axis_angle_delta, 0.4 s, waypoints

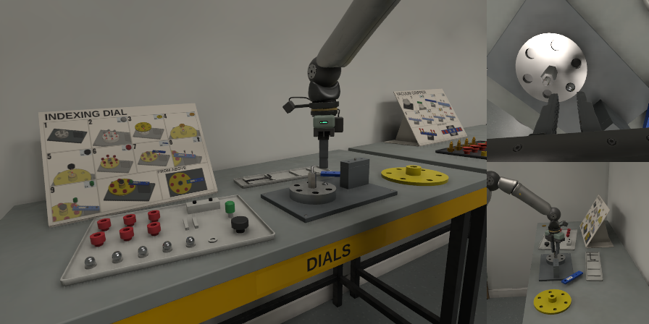R 110 -509 96, 0 0 -100, -68 -74 0, 23. Camera 587 10 260, -42 -88 -22, -89 44 -6

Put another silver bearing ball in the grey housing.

position: 8.2 1.2 6.4; rotation: 0.12 0.21 -0.97 0.7; gripper: 2.7
